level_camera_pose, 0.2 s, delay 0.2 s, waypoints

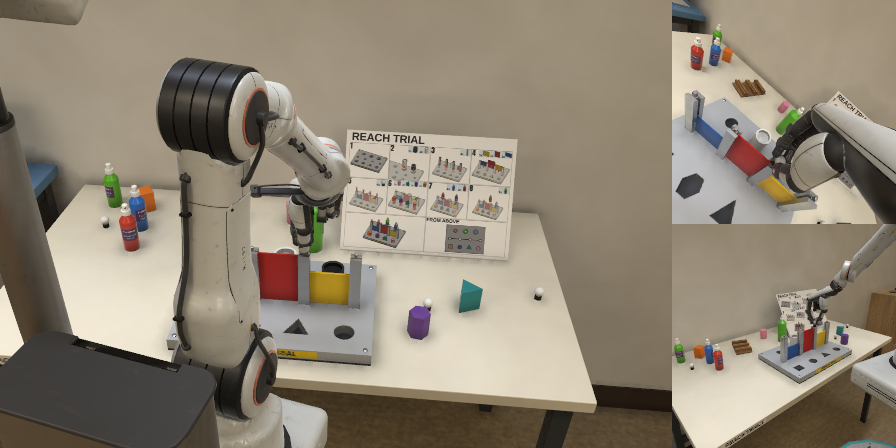R -50 783 1105, -2 100 4, -8 -4 100, 7, tips 21 50 176, 34 77 177, 9 80 178, -15 62 79, -31 60 72. Base. Camera 1736, 1 56 83, 100 -2 0
R487696526498600504492496600007t500500500i500500500m500500500r500500500l500500500 B500500500

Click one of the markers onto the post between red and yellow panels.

R487697526498600504492496600000l501500500
